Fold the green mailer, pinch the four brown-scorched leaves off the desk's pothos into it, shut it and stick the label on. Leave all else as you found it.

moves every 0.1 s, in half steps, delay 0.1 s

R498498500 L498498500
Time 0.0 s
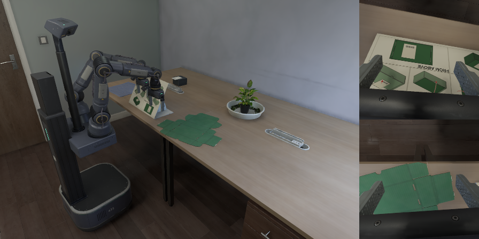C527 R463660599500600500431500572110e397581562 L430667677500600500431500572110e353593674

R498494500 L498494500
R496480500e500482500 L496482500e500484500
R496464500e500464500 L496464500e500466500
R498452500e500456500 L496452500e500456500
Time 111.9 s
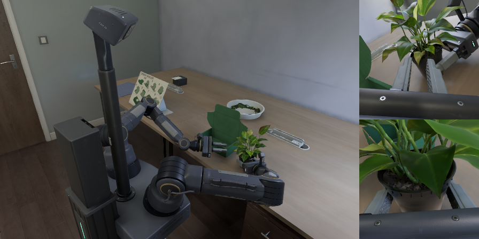C527 R592701516475524594597500526073e578646400 L566682516599505491490544411022e453639560

L510512504588498480500
L508514502588498478500e546490477
L510514502588498478500e544492477
L516510502584498480500
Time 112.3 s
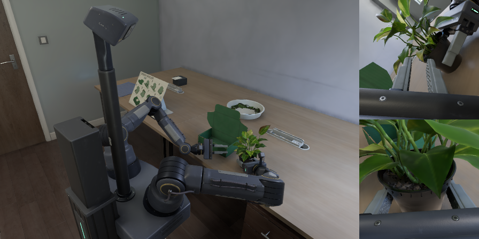C527 R592701516475524594597500526073e578646400 L568685517600497492498583445022e462636556

L538504497570498483500
L558498493552500489500
L560488493528500495500
L546484495510500498497
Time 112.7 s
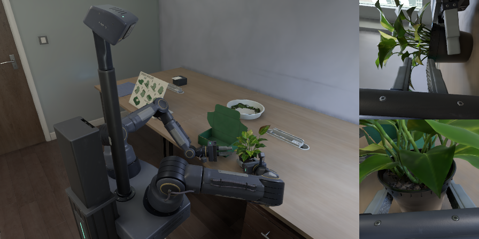C527 R592701516475524594597500526073e578646401 L576687517599488488512599503022e472636550

L524488496
hold
L500496500498500500497
L500496500498500498497
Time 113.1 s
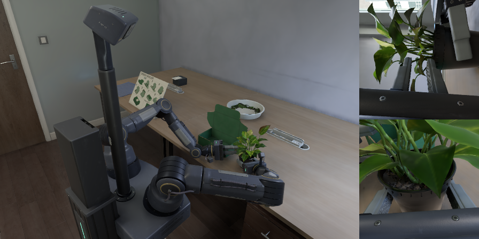C527 R592701516475524594597500526073e578646401 L583685516599488488513599508022e476636548

hold
L496500502500498500497
hold
L498498500500500500497
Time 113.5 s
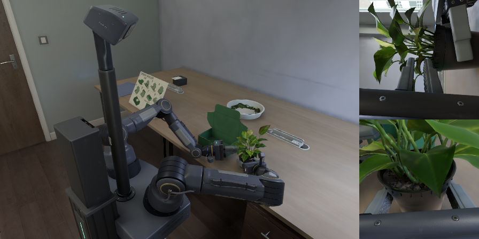C527 R592701516475524594597500526073e578646400 L583685516599487488513599507013e476636548

hold
L498498500500500500497
hold
hold
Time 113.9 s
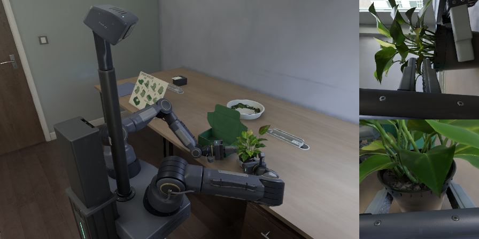C527 R592701516475524594597500526073e578646401 L583684516598487488514599507009e476636548

hold
L490496502
L484490502
L480482504
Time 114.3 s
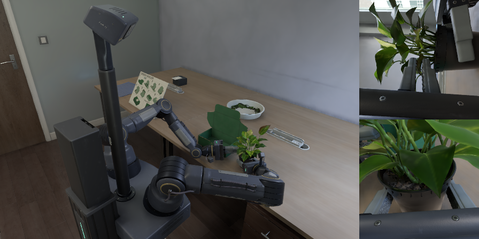C527 R592701516475524594597500526073e578646400 L583684516598487488514599507008e476636548

L478480504
hold
hold
hold
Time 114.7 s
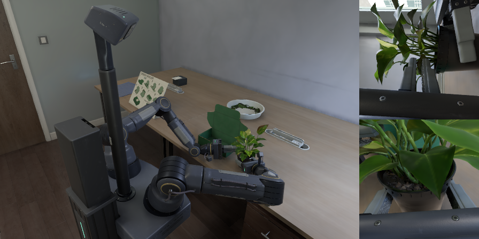C527 R590701517473523593596500528073e578646401 L581683516599489488512599507008e474634549

L488484502
L488482502
L488476502
L490470502
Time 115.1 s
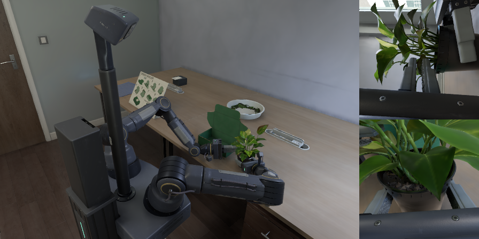C527 R590701517473523593596500528073e578646401 L581683516599490488511599507008e474633549

L490472502
hold
hold
hold
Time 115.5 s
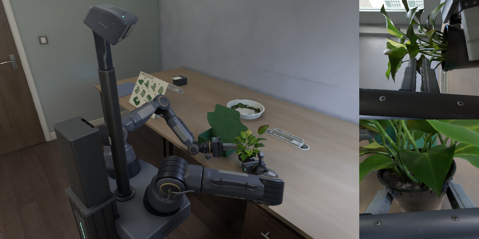C527 R591701517474524594596500526073e578646401 L579680516599488488512599507007e473631549

hold
hold
hold
hold
hold
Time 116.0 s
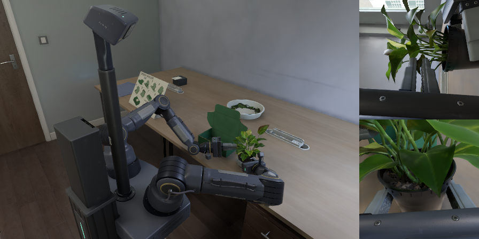C527 R591701517474524594596500526073e578646401 L580679516599488488513599507007e473631549

L468496523498496512500
L441494549495492528500
R506512492496502498500 L451486569493488538500
L470480583491484542500
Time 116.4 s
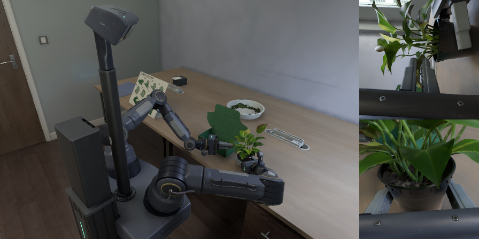C527 R589700518473523593596501528074e578646401 L574681521599505490496600505007e468624552

L476480590491482542500
L481478572496484524500
R506506494498502496496
hold
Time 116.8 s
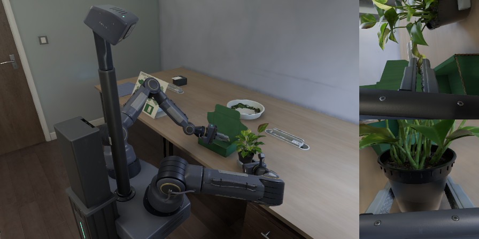C527 R592702516474525593597501526071e578646401 L570679535596530498470596498007e460607550

R498498500500500500500 L498498500500500500500
hold
R498498500500500500506
hold
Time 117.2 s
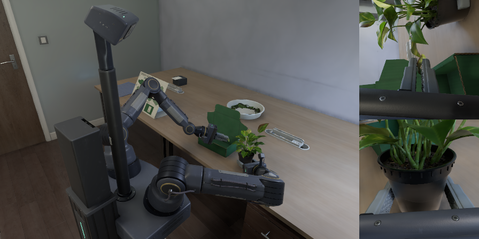C527 R592702516475525593597500526071e578646401 L570679535595530498470595498007e460606550

hold
R498498500500500500518 L494506524500500508500
L491512550498500518500
R496494500 L489512560498500522500
R496490500 L489514560498500522500
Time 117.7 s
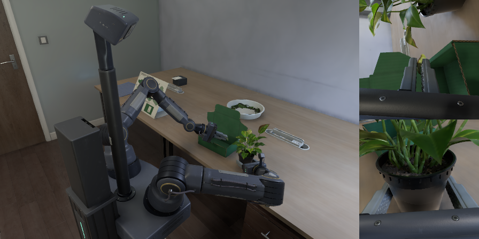C527 R592702516474525593597501526085e578646401 L569681542593538498462593497007e458606551

R498490500 L491516554498500524500
L491520552497498530500
L493520540497498534500
R498500500500500500496 L494522526495500536500
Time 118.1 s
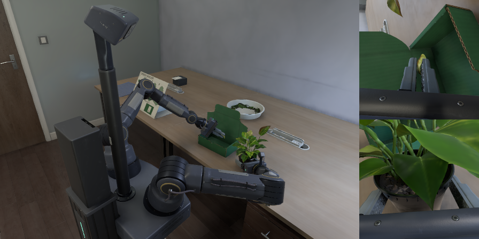C527 R592701516475525593597501526089e578645400 L568685553583555498444583496007e452610556

L496526516495500536500
L496530512497500534500
L498540510497500532500
L498550510499500528500e540534491
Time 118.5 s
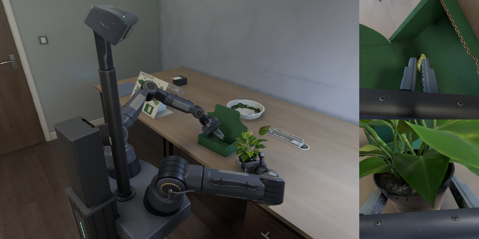C527 R592701516475525593597501526085e578645401 L567691557566575495425566493007e457612554

R498498500500500500496 L498550510500500518500
L498540508500498510527
R498496500500500500496 L498522504
hold
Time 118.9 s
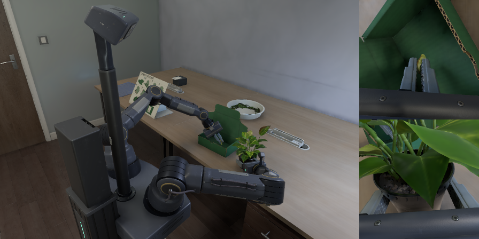C527 R592701516474525593596501526077e578645401 L567701559556583495417556492007e463619553

R498498498500500498496
hold
R498498500500500500496
hold
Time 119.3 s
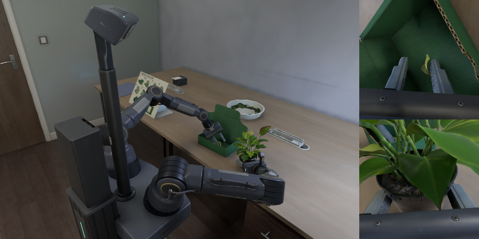C527 R592701516475525593597500526074e578645400 L568701559556583495417556492034e464619553

hold
R498500500 L496490498
R498502498 L492446492498500492500
R498506498 L488404482496498482500
L487410464487494468500
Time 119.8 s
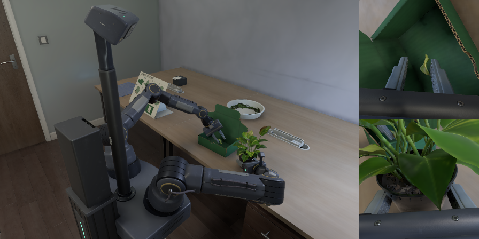C527 R592701516475525593596500526074e578645400 L567694558560580495420559492034e462616553

L489438450479492456500
L491462446475490452500
L493474444473488451500
L493482444473488451500
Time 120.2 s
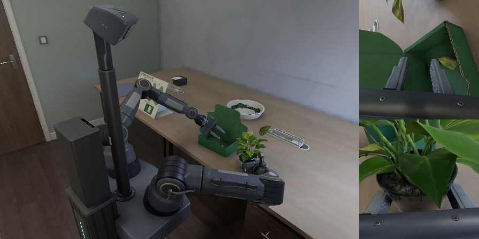C527 R592701516474525593596500526074e578646401 L565681547582556490443579477034e449611557

L491484448475490454500e467574529
L495488470485494472500e482554518
L496494488494498488500
hold
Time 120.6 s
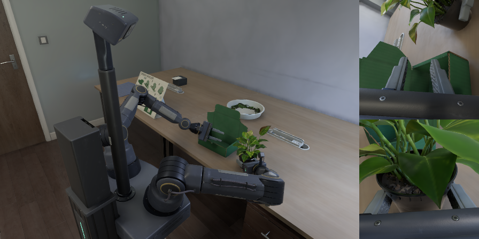C527 R592701516475525593596500526074e578646401 L564678539594531489467586461034e442622562

hold
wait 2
L500498498
hold
L500500498
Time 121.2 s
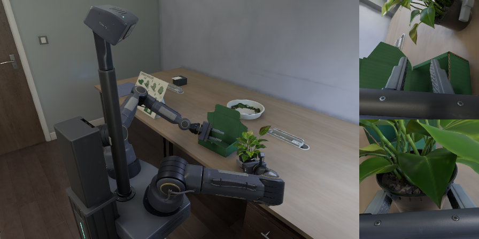C527 R592701516475525594596500526074e578646401 L564679539595531489468586461034e442623562

hold
hold
hold
R504506484498504502500 L522498478508500490500
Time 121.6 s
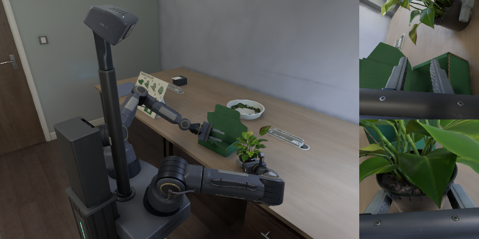C527 R592701516475525594596500526074e578646401 L564679539595531489468586462034e442623562

R511506470498510502500 L547500457516500480500
R515506460498512502500 L557500445520502476500
R515506458498512502500 L557500445520502476500
R515506460498512500500 L555500449520500476500
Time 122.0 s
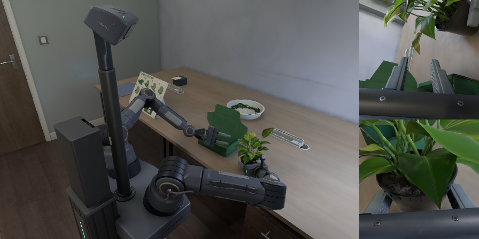C527 R594701511480525595598500521074e578645396 L574679530598518491480594473034e453626560

R515506462498512500500 L551500451520500478500
R511506472 L531498469512500486500
R504506486500504502500 L508498490
L498498500
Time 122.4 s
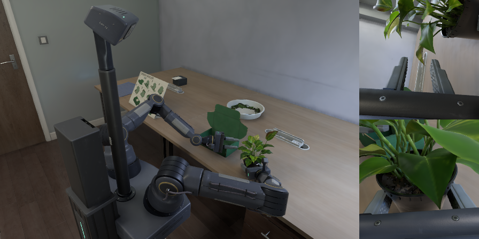C527 R596701506485525596599500515074e576645389 L583679522599507492492598483034e465632555

hold
L504500498
L538506497
L572512493
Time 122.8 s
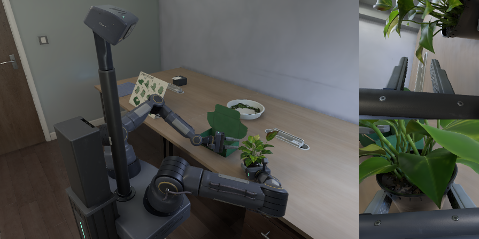C527 R596701506486524596599500514074e576646389 L584679522599507492492598483034e465633555

L570510491
L548504495
L522500498
hold
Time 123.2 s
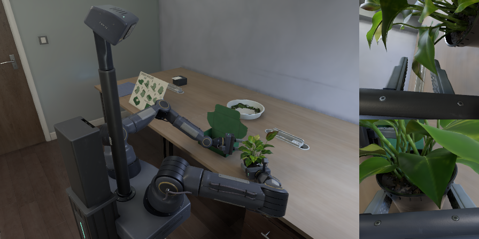C527 R596701506486524596599500514074e576646389 L597681521599507492492598483034e474638549

hold
L498498500500500500497
L498498500500500500497
hold
hold
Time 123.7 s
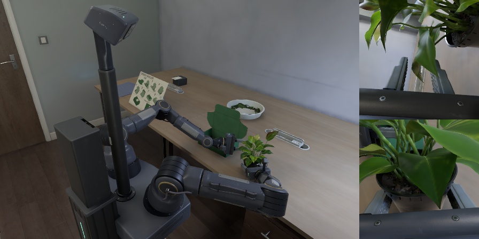C527 R596701506486524596599500514074e576646389 L598681521599507492492598483032e475639548

L498498500500500500497
hold
L498498498500500500497
hold
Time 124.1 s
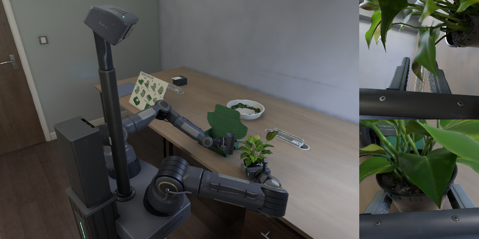C527 R596701506486524596599500514074e576646389 L598681521599507492492598483025e475639548

L498498500500500500497
L498498500
L498498500500500500497
hold
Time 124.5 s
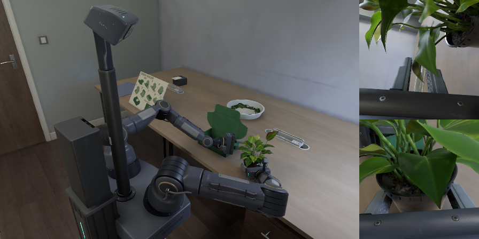C527 R596701506486524596599500514074e576646389 L598681521599507492492598483019e475639548

L498498500500500500497
hold
L498498498500500498497
hold
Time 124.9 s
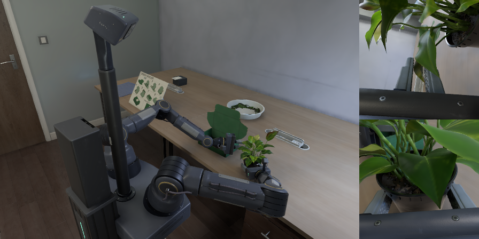C527 R596701506486524596599500514074e576646389 L598681521599507492492598483014e475638548

L498500500500500500497
hold
L498500500500500502497
L498500500500500502497
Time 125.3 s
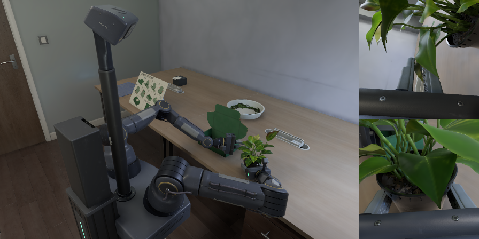C527 R596701506486524596599500514074e576646389 L598681521600506492493598483012e475639548

L498500498500502502497
hold
L496500500500500502497
hold
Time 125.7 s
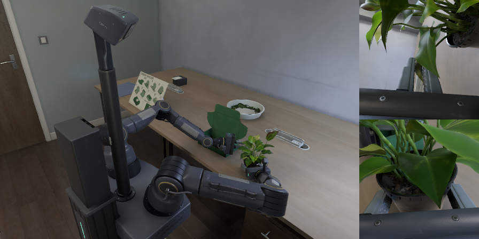C527 R596701506486524596599500514074e576646389 L598681521599506492493598483011e475639548

hold
L496492506
R500506494498502500500 L494484514
L494476524e490482508
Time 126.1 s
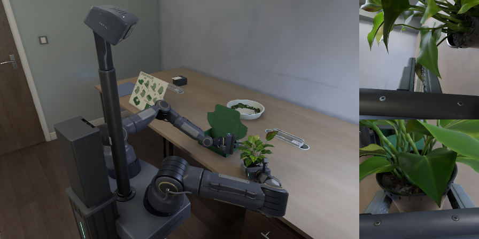C527 R596701506486524596599500515074e576645389 L598681521599507491492598483011e475639549

L493472530e490480508
L493474530e488482508
hold
hold
